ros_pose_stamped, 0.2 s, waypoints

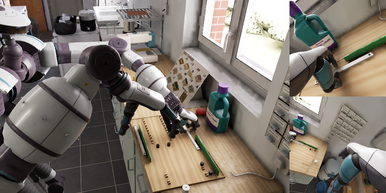R 621 -423 479, 0 0 -100, 100 0 0, 119, tips 21 -14 152, 30 130 154, 6 130 155. L 895 108 18, 1 -1 -100, -96 -28 0, 9, tips 24 -38 133, 26 -79 135, 8 -54 93. Base. Camera 587 -962 922, 4 85 -52, 100 -4 1
right_pose: {position: {x: 0.6214, y: -0.4235, z: 0.4791}, orientation: {x: -0.707, y: -0.707, z: 0.000, w: 0.002}}
right_gripper: {position: 0.1190}
right_thumb: {thumb_x: 0.0213, thumb_y: -0.0135, thumb_z: 0.1519}
right_index: {index_x: 0.0299, index_y: 0.1296, index_z: 0.1536}
right_middle: {middle_x: 0.0058, middle_y: 0.1303, middle_z: 0.1545}
left_pose: {position: {x: 0.8951, y: 0.1077, z: 0.0182}, orientation: {x: 0.798, y: -0.602, z: 0.004, w: 0.001}}
left_gripper: {position: 0.0086}
left_thumb: {thumb_x: 0.0237, thumb_y: -0.0376, thumb_z: 0.1330}
left_index: {index_x: 0.0262, index_y: -0.0789, index_z: 0.1352}
left_middle: {middle_x: 0.0084, middle_y: -0.0544, middle_z: 0.0931}
base: {forward: 0.0000, left: 0.0000, turn_left: 0.000}

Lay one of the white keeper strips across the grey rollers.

right_pose: {position: {x: 0.6212, y: -0.4234, z: 0.4793}, orientation: {x: -0.707, y: -0.707, z: 0.000, w: 0.002}}
right_thumb: {thumb_x: 0.0213, thumb_y: -0.0134, thumb_z: 0.1520}
right_index: {index_x: 0.0300, index_y: 0.1295, index_z: 0.1536}
right_middle: {middle_x: 0.0057, middle_y: 0.1302, middle_z: 0.1545}
left_pose: {position: {x: 0.8951, y: 0.1077, z: 0.0162}, orientation: {x: 0.798, y: -0.602, z: 0.005, w: 0.001}}
left_gripper: {position: 0.0081}
left_thumb: {thumb_x: 0.0236, thumb_y: -0.0377, thumb_z: 0.1330}
left_index: {index_x: 0.0257, index_y: -0.0785, index_z: 0.1352}
left_middle: {middle_x: 0.0084, middle_y: -0.0540, middle_z: 0.0929}
base: {forward: 0.0002, left: -0.0001, turn_left: 0.000}
